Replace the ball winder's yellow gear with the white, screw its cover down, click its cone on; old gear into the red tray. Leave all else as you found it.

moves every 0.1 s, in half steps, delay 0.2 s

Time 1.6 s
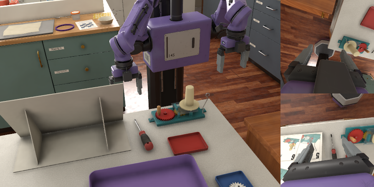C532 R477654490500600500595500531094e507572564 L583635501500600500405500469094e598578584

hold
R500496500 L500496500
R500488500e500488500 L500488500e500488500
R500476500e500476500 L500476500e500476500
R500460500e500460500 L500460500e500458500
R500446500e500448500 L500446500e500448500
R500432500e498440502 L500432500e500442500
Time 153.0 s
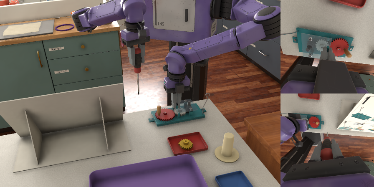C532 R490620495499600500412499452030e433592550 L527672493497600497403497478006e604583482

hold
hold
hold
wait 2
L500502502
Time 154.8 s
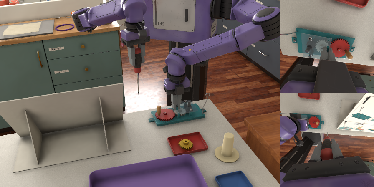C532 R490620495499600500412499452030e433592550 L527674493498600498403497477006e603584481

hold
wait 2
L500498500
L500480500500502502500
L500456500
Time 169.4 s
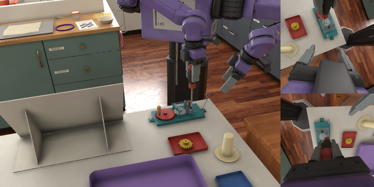C532 R543637489502600500537500407030e482553541 L572645487453587515530499595080e662593532

R500500502500368500500
R500502500500348500500e464556476
R498500500500342500500
R498500500500338500500e471560480
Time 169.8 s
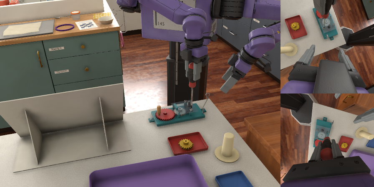C532 R543636489501600501575499434030e478558539 L572645487453587515530500595080e662593532

R498500502500338500500
R498500500500338500500e479562483
R498500500500338500500
R498500500500338500500e487564485
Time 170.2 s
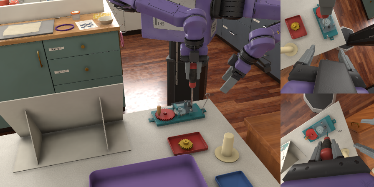C532 R543636490501600501599499512030e474567536 L572645487453587515530500595080e662593532

R500500500500338500500
R500500500500338500500e491560491
R500500500500338500500
R498500500500338500500e499560492
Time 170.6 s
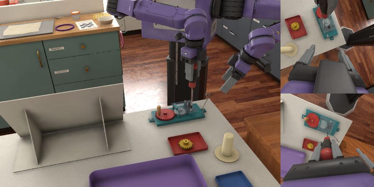C532 R542636489500600502556499583030e472576534 L572645487453587515530500595080e662593532

R498500498500338500500
R500500498500338500500e500562496
R500500498500338500500
R500500500500338500500e504562500
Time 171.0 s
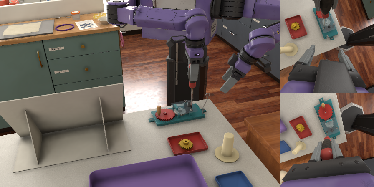C532 R542636489499600501474499597030e472584533 L572645487453587515530500595080e662593532

R500500500500338500500
R500500500500338500500e506562504
R500500500500338500500
R502500500500346500500e512558507
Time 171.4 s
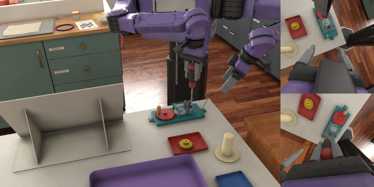C532 R542636489499600500410499544030e472593533 L572645487453587515530500595080e662593532

R502500500500384500500
R502504502
R500510502
R500516500
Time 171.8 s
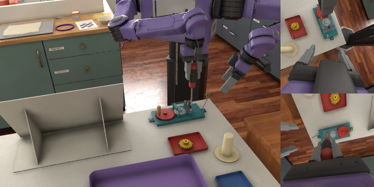C532 R543636489500600499405499470030e474600534 L572645487453587515530500595080e662593532

R498516500
R500512502500506500500
R498508502500546500500e496490498
R498508502500594500500e492474495
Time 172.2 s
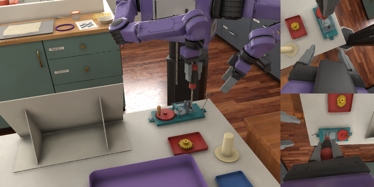C532 R543637489500600498407499463030e474602534 L572645487453587515530500595080e662593532

R498508500502634500500e490460495
R498508500502656500500e490450495
R498508500502662500500e494450496
R498508502502664500500e496446496
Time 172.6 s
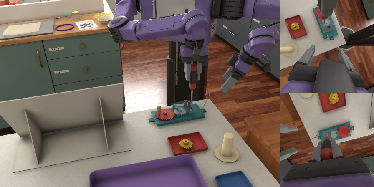C532 R542637489499600498400500507030e473597534 L572645487453587515530500595080e662593532

R498508502502664500500e496446498
R498508502502666500500e498444500
R498508502502666498500e500442500
R498508502502666498500e500446502
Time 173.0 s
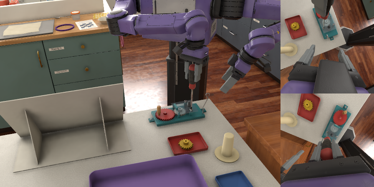C532 R542637489499600498439501579030e472588533 L572645487453587515530500595080e662593532

R500508502504666498500e506446502
R500508502504666498500e506448504
R502508502504666500500e510448507
R502508504502664500500e512448507
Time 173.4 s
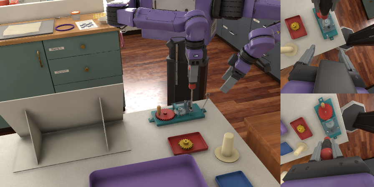C532 R542638489499600499520501598030e472580534 L572645487453587515530500595080e662593532

R502508504502664498500e509448509
R502508504502664498500e513444511
R502508502502666498500e515446513
R502508500502666498500e521446513
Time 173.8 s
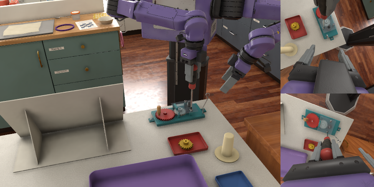C532 R542638489499600500587501549030e473571535 L572645487453587515530500595080e662593532

R504508500502666498500e523448516
R502508500502666498500e527448516
R502508500500666498500e529446520
R502508500500658498500e533450520
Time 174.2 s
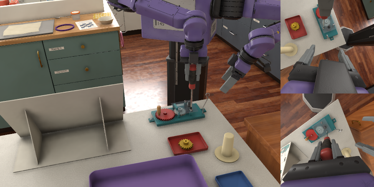C532 R542638489500600500594500466030e477562537 L572645487453587515530500595080e662593532

R502508500500618498500
hold
hold
hold
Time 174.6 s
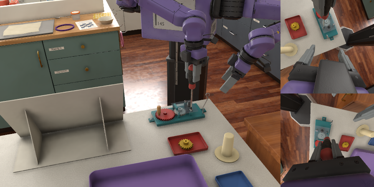C532 R543638489501600500545499411030e481556540 L572645487453587515530500595080e662593532

hold
hold
R500498500
R500490500
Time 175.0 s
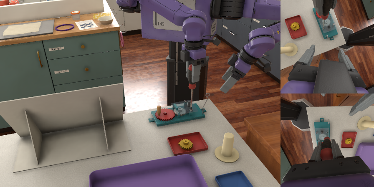C532 R543638489501600499538499407030e481555540 L572645487453587515530500595080e662593532

R500488500
R500488500500494500500
R500494502500454500500
R500498502500406500500e477532484
R500500502502368500500
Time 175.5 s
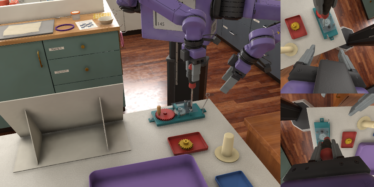C532 R543636489502600500539499408030e481555540 L572645487453587515530500595080e662593532

R498500500500348500500e468558476
R498500500500342500500
R498500500500338500500e475562480
R498500500500338500500
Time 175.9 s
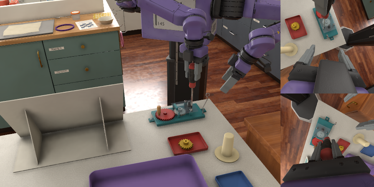C532 R543636489501600501587499450030e476562537 L572645487453587515530500595080e662593532

R498500500500338500500e481562485
R498500500500338500500
R498500500500338500500e489564487
R498500500500338500500
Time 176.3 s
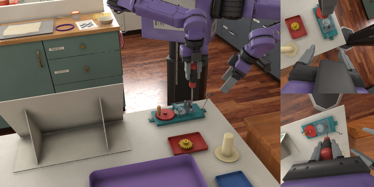C532 R543636489501600502594499533030e473571535 L572645487453587515530500595080e662593532

R500500500500338500500e495562492
R500500500500338500500
R500500500500338500500e500558494
R500500500500338500500
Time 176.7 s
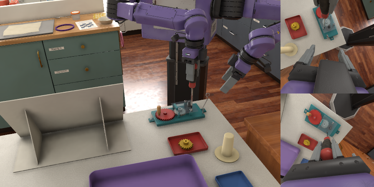C532 R542636489499600501537499593030e472580533 L572645487453587515530500595080e662593532

R500500500500338500500e502560498
R500500500500338500500
R500500498500338500500e508560501
R500500498500338500500
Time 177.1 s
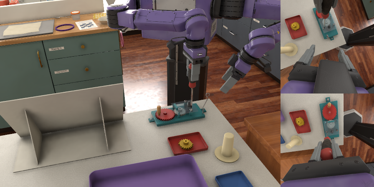C532 R542636489499600500454499589030e472588533 L572645487453587515530500595080e662593532

R500500500500338500500e510562505
R500500500498338500500
R500500500500344500500
R500500500500384500500
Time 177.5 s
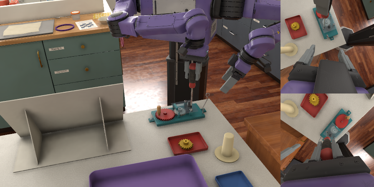C532 R542636489499600499403499524030e473597534 L572645487453587515530500595080e662593532

R500502500500430500500e500508502
R500510500
R500516500
R500516502
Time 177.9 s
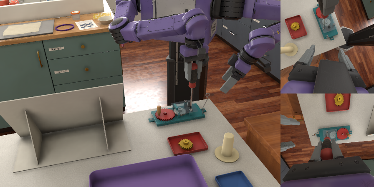C532 R542636489500600499406499465030e474600534 L572645487453587515530500595080e662593532

R500510502500508500500
R500508502502548500500
R498508500502596500500e494472496
R498508500502636500500e492460495
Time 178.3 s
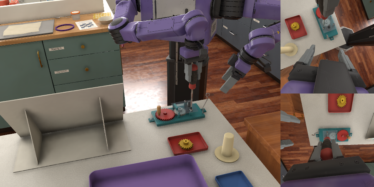C532 R543638489500600497407499464030e473600534 L572645487453587515530500595080e662593532

R498508500502656500500e490454497
R498508502502662500500e494446496
R498508502502664500500e498446496
R498508502502664500500e500444498
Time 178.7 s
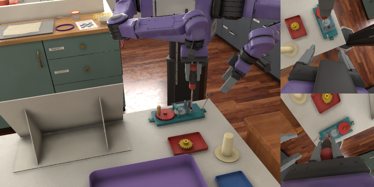C532 R542638489499600498404500528030e472593533 L572645487453587515530500595080e662593532

R498508502502664500500e500448500
R498508502502666500500e504448500
R500508502502666500500e506448502
R500508502504666498500e508448503
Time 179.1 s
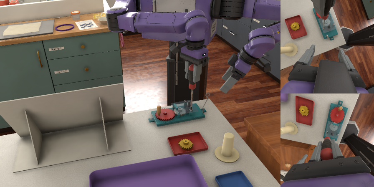C532 R542638489499600499458501591030e471585533 L572645487453587515530500595080e662593532

R500508502504664498500e508446505
R500508504502666498500e510448505
R502508504502666498500e508454507
R502508504502666498500e510458507
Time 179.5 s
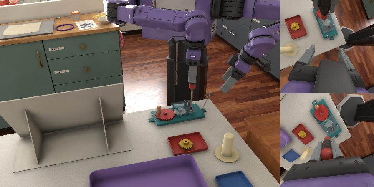C532 R542638489499600500541500591030e472576534 L572645487453587515530500595080e662593532

R502508502502664498500e511456509
R502508502502664498500e515452511
R502508500502664498500e521450511
R502508500502666498500e523448514
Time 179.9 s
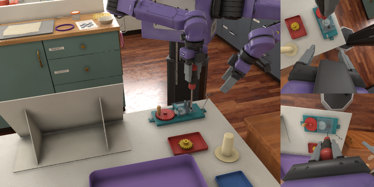C532 R542638489500600500596500529030e474569535 L572645487453587515530500595080e662593532

R502508500502666498500e527446516
R502508500500666498500e529446518
R502508500500658498500e533450520
R502508500500618498500
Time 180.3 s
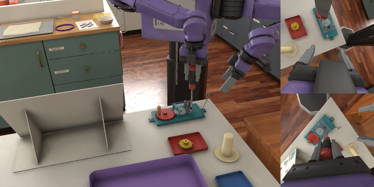C532 R542638489501600500585499447030e477561538 L572645487453587515530500595080e662593532

hold
R502508500500532500500
hold
hold
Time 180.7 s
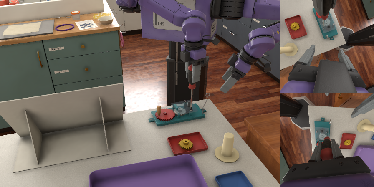C532 R542638489501600500540499408030e481556540 L572645487453587515530500595080e662593532

hold
R500498500
R500490500
R500488500
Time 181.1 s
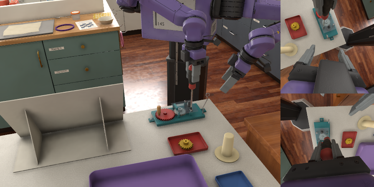C532 R543638489501600499537499407030e481555540 L572645487453587515530500595080e662593532

R500488500500492498500
R500494502500452500500e485516491
R500498502500406500500
R500500502502366500500e469550478
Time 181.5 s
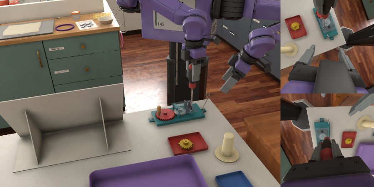C532 R543636489502600500541499409030e480555540 L572645487453587515530500595080e662593532

R498500500502348500500
R498500500502342500500e471560480
R498500500500340500500
R498500500500338500500e477562484
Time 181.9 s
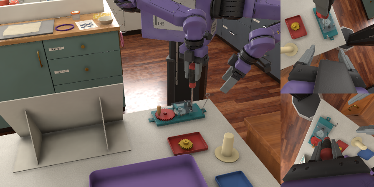C532 R543636489501600501592499460030e476562537 L572645487453587515530500595080e662593532

R498500500500338500500
R498500500500338500500e489562485
R498500500500338500500
R498500500500338500500e493560489
